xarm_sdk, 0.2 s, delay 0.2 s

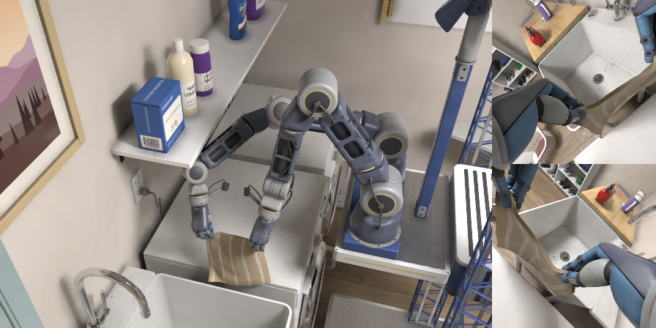R 689 241 201, -21 -18 -96, -12 98 -15, 0, tips 13 33 106, 20 42 106, 3 39 106, -10 39 102. L 540 253 216, 17 -19 -97, -4 -98 18, 0, tips 11 -33 105, 16 -42 105, 2 -39 105, -11 -39 102. Camera 259 1224 1377, 23 -73 -64, -96 -29 -1
right.set_servo_cartesian([689.0, 241.0, 201.5, -171.0, -13.4, -175.1])
right.set_gripper_position(0)
right.move_thumb(13.1, 33.1, 105.7)
right.move_index(20.3, 42.3, 105.6)
right.move_middle(2.5, 39.4, 106.0)
right.move_ring(-10.4, 38.5, 102.1)
left.set_servo_cartesian([539.8, 253.5, 216.1, 169.3, -10.3, -0.4])
left.set_gripper_position(0)
left.move_thumb(10.5, -32.9, 105.0)
left.move_index(16.0, -42.3, 105.4)
left.move_middle(2.1, -38.6, 105.2)
left.move_ring(-10.9, -38.7, 101.8)

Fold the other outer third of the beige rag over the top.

right.set_servo_cartesian([689.5, 242.0, 201.5, -171.0, -13.4, -175.1])
right.move_thumb(15.0, 58.4, 95.0)
right.move_index(15.8, 28.1, 99.6)
right.move_middle(3.9, 31.4, 102.1)
right.move_ring(-10.4, 38.5, 102.2)
left.set_servo_cartesian([539.0, 247.0, 209.4, 168.9, -10.3, -0.3])
left.move_thumb(15.1, -54.8, 95.6)
left.move_index(16.3, -29.3, 99.7)
left.move_middle(4.0, -32.1, 101.6)
left.move_ring(-10.9, -39.0, 102.2)
